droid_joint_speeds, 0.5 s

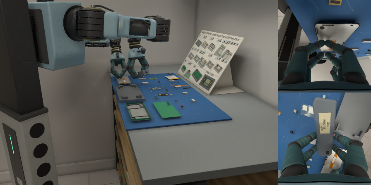R joints 83 23 -92 88 83 -99 -94, 465 -103 73, -9 -23 -97, -94 35 0, 31, tips 19 -24 130, 19 24 131, -19 27 131, -19 -24 130. L joints 64 25 -73 68 -74 86 -2, 470 42 42, -40 -50 -77, 78 -63 1, 0, tips 18 8 130, 19 -6 129, -19 -8 130, -19 9 131. Torso joints 711. Base. Camera -466 -881 401, 72 60 -33, 64 -77 -1

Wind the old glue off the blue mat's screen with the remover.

[0.00, 0.01, 0.00, 0.02, 0.00, 0.00, 0.00, 0.85, 0.000, 0.000, 0.000, 0.000, 0.000, 0.000, 0.000, 0.000, 0.000, 0.000, 0.000, 0.000, 0.00, 0.00, 0.00, 0.00, 0.00, 0.00, 0.00, 0.98, 0.000, 0.000, 0.000, 0.000, 0.000, 0.000, 0.000, 0.000, 0.000, 0.000, 0.000, 0.000, 0.000, 0.000, 0.000, 0.000]
